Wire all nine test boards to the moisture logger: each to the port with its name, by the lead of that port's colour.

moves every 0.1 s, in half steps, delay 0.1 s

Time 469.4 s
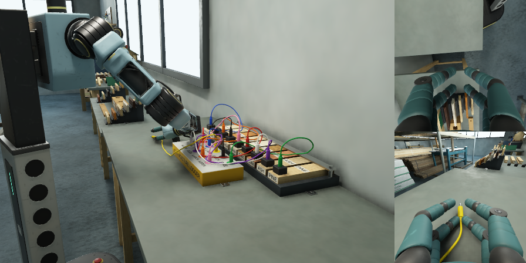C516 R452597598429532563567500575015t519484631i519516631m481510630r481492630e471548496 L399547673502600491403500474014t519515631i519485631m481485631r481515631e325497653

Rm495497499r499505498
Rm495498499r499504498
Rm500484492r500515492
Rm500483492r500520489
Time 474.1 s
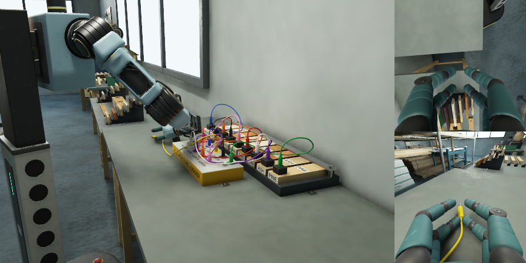C516 R452597598429532563567500575014t519485631i519515631m481510630r481493629e471548497 L399547673502600491403500474014t519515631i519485631m481485631r481515631e325497653

hold
Rm499485493
Rm499485493
Rm499485493
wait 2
R498496496
R498486496
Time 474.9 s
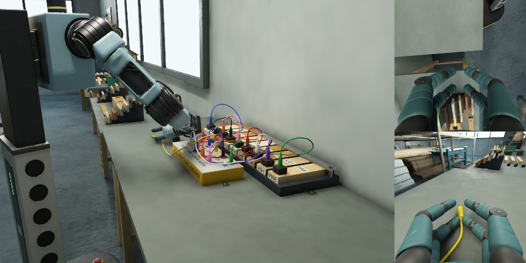C516 R452597598429532563567500575014t519485631i519515631m481510630r481493629e471548497 L399547673502600491403500474014t519515631i519485631m481485631r481515631e325497653

R498464496
R500440498498496496500
R500416500491486489500
R498398502486472479500
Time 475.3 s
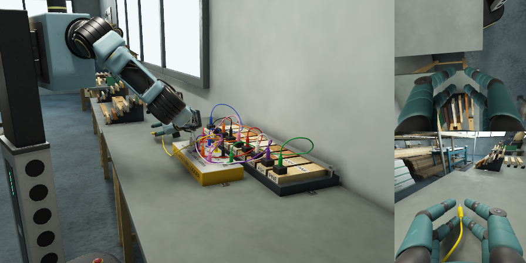C516 R452591598429534562566500575014t519485631i519515631m481510630r481493629e472546495 L399547673502600491403500474014t519515631i519485631m481485631r481515631e325497653

R500386502479462470500e561422540
R504382500477456464500e559414556
R510384497478454460500e550412567
R515388493480452458500e537414572
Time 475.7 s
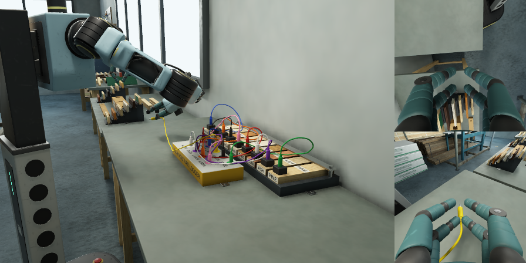C516 R452573598426553541548500588014t519485631i519515631m481510630r481493629e482535499 L399547673502600491403500474014t519515631i519485631m481485631r481515631e325497653

R521396490482450454500e527416573
R527404487486450455500e519416570
R538412481488450453500
R546422476492452453500
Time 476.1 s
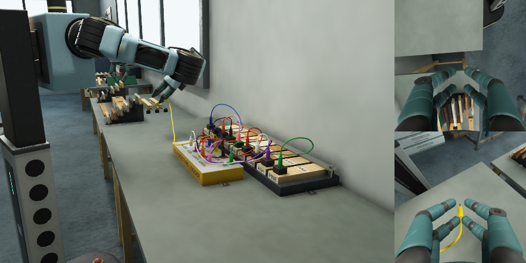C516 R456556596435574515522499598014t519485631i519515631m481510630r481493629e488520510 L399547673502600491403500474014t519515631i519485631m481485631r481515631e325497653

R555434471496450453500
R563446468499450452500
R572460463503450452500
R578472461507452452500
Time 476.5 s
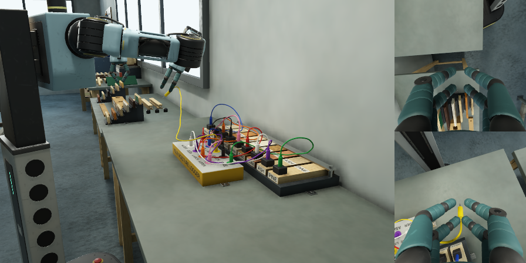C516 R467545591457590498493499600013t519485631i519515631m481510630r481493629e489508516 L399547673502600491403500474014t519515631i519485631m481485631r481515631e325497653

R582486458509452453500
R587496456512450453500
R591506452514450455500
R593510453518450456500
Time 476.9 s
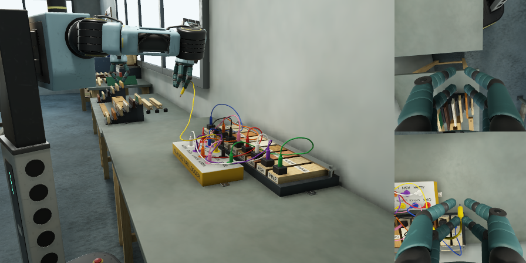C516 R481543585485599495465499594013t519485631i519515631m481510630r481493629e491502513 L399547673502600491403500474014t519515631i519485631m481485631r481515631e325497653

R597518451522452458500e510492419
R599526451526452460500
R601544451528452462500
R597560453529454465500
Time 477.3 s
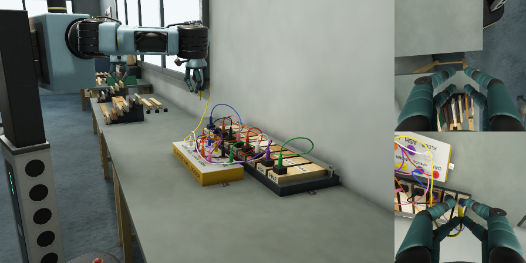C516 R499547577509599508440499580013t519485631i519515631m481510630r481493629e492501499 L399547673502600491403500474014t519515631i519485631m481485631r481515631e325497653

R576584461527460470500
R549596472524468476500
R523592486515480485500
R507578495
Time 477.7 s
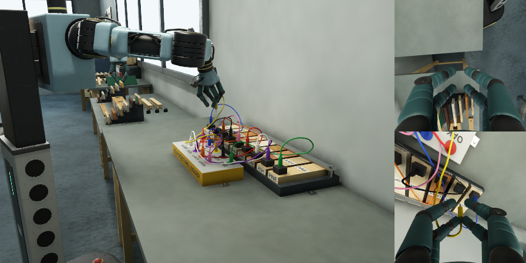C516 R512561572521594526423500564013t519485631i519515631m481510630r481493629e490506482 L399547673502600491403500474014t519515631i519485631m481485631r481515631e325498653

R500556498
R498538498
R498522498
R498512498
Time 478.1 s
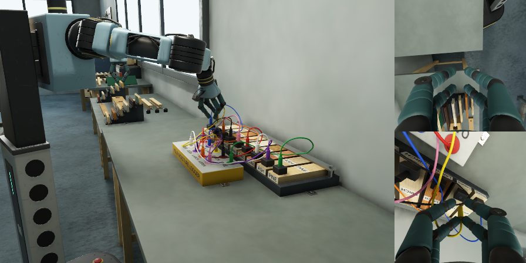C516 R512570571522593528421500562013t519485631i519515631m481510630r481493629e489510480 L399547673502600491403500474014t519515631i519485631m481485631r481515631e325498653

hold
R498502500
hold
R498500498
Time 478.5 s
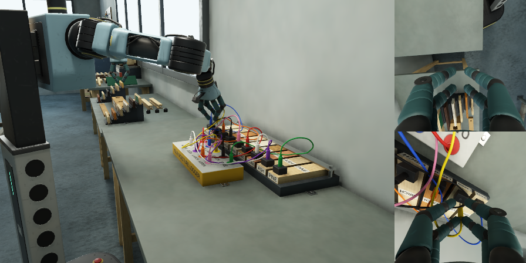C516 R512572571522593528421500562013t519485631i519515631m481510630r481493629e489510480 L399547673502600491403500474014t519515631i519485631m481485631r481515631e325498653

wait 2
R496506498
R496514500
R496518500
R498514500
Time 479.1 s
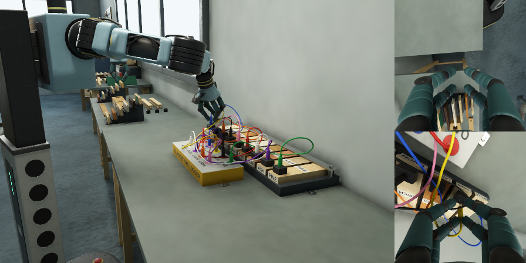C516 R512573571522593528421500562013t519485631i519515631m481510630r481493629e489511480 L399547673502600491403500474014t519515631i519485631m481485631r481515631e325498653

R498510498
R498510498
R498508498
R498508498
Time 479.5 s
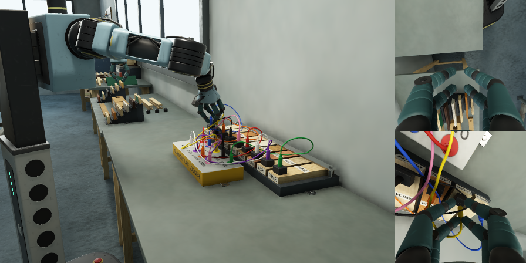C516 R512575571522593528421500562013t519485631i519515631m481510630r481493629e489511481 L399547673502600491403500474014t519515631i519485631m481485631r481515631e325498653

hold
hold
hold
R502502496
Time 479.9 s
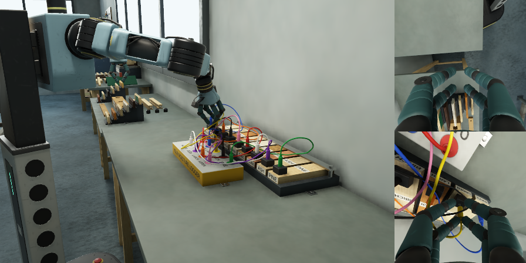C516 R512576571523593528421500562013t519485631i519515631m481510630r481493629e489512481 L399547673502600491403500474014t519515631i519485631m481485631r481515631e325498653

R504504496
R504506496
R502508496
R502510498
